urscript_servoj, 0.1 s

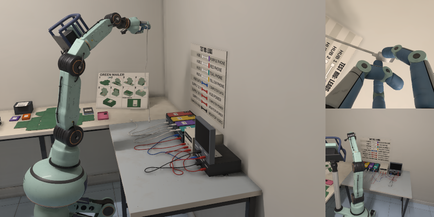R joints -43 -12 62 -20 43 8, 474 260 635, 84 49 -22, 19 11 98, 22, tips 0 28 100, 14 5 142, -14 4 141. Torso joints 74. Base. Camera 125 -1567 710, 22 93 -30, 97 -24 -2
servoj([-0.7423, -0.2030, 1.0750, -0.3410, 0.7465, 0.1422])
rq_move(215)
set_thumb([0.000, 0.028, 0.100])
set_index([0.014, 0.005, 0.142])
set_middle([-0.014, 0.004, 0.141])
set_torso([0.074])
set_base([0.000, 0.000, 0.0000])

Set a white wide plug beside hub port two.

servoj([-0.7588, -0.1274, 1.0185, -0.2385, 0.7127, 0.0543])
rq_move(242)
set_index([0.008, 0.004, 0.139])
set_middle([-0.008, 0.004, 0.139])
set_base([0.000, 0.000, 0.0001])
